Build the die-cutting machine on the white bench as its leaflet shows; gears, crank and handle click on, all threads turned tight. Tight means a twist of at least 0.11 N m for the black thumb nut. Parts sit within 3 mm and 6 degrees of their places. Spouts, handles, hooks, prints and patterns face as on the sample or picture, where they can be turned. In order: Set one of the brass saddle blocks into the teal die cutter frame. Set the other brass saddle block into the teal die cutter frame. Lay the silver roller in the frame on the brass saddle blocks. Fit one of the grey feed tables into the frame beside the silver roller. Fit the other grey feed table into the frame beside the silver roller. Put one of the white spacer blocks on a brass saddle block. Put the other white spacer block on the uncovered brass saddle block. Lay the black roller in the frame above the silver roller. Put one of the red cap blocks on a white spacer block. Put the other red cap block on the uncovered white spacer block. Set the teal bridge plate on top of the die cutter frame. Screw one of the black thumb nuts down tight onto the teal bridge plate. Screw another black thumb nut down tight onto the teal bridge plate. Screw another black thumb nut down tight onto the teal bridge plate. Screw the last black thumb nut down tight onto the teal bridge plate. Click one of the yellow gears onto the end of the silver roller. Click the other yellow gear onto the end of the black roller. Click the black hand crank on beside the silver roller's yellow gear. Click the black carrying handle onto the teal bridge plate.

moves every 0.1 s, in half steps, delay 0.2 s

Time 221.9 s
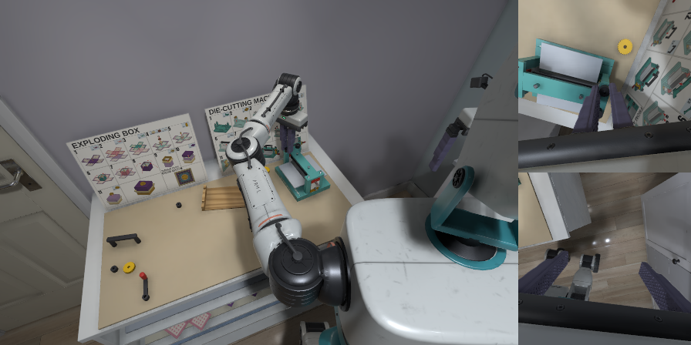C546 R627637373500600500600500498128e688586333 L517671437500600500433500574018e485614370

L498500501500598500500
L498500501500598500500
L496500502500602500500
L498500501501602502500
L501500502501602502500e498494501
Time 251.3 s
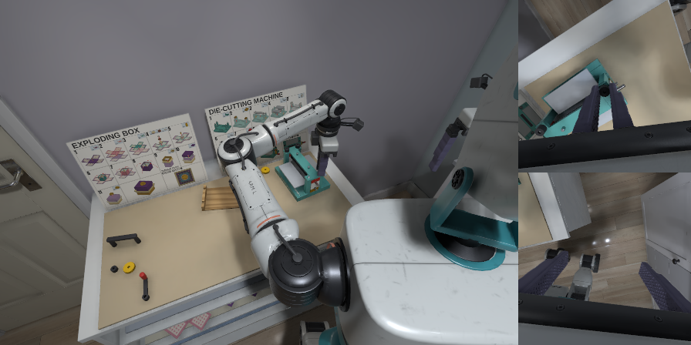C546 R627637373500600500600500498128e688586333 L543671407500600500487500401018e480613368

L499500503500612500500e503496501
L498500501500610500500
L498500501500610500500
L498500501500610500500
L498500501500610500500e500496500
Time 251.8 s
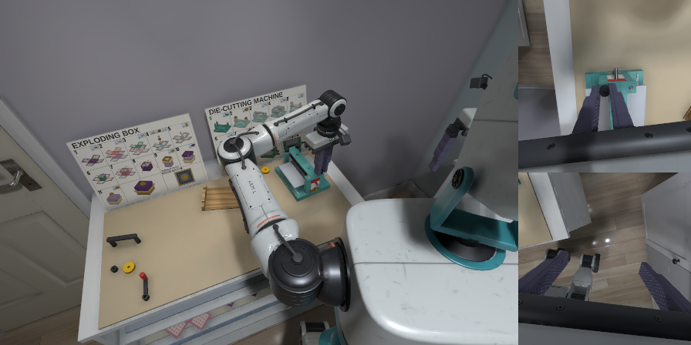C546 R627637373500600500600500498128e688586333 L543671407500600500408500461018e480613368

L498500501500610500500
L498500501500610500500
L498500501500610500500
L498500501500610500500e496494497
L498500501500610500500
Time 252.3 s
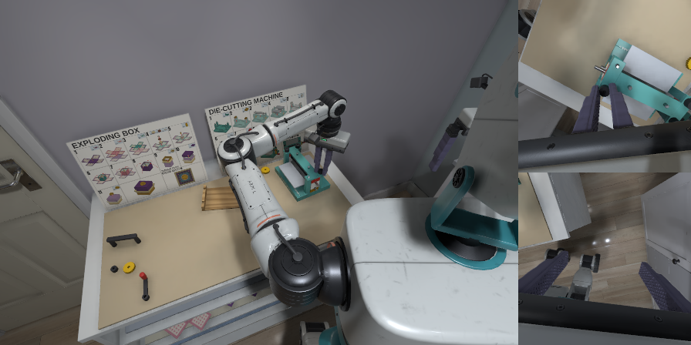C546 R627637373500600500600500498128e688586333 L544671407500600500420500560018e480613368

L496500502500610500500
L496500502500610500500
L496500502500610500500
L496500502500610500500e500496500
L496500502500610500500
